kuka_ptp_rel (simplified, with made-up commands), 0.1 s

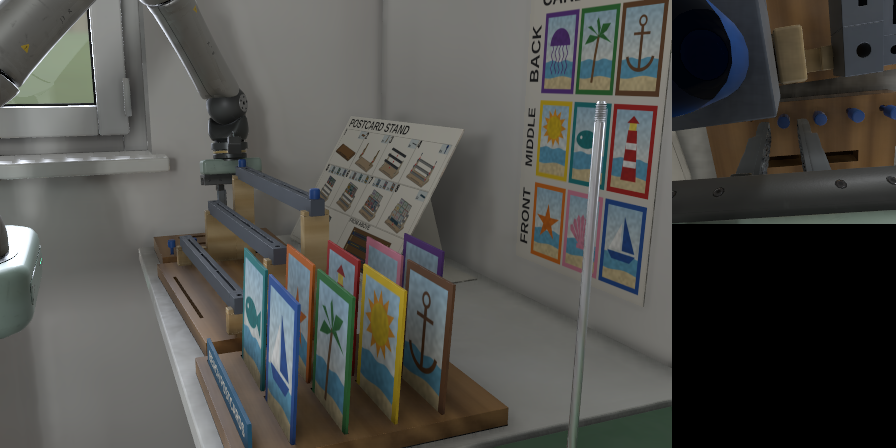R joints -20 38 15 104 -22 46 139, 477 240 78, 0 -13 -99, -100 1 0, 26. Torso joints 460. Base. Camera 226 -974 348, 35 91 -22, 93 -35 0

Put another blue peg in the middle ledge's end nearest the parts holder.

PTP_REL {A1 -0.10, A2 0.58, A3 -0.29, A4 0.09, A5 -0.20, A6 -0.68, A7 0.10}
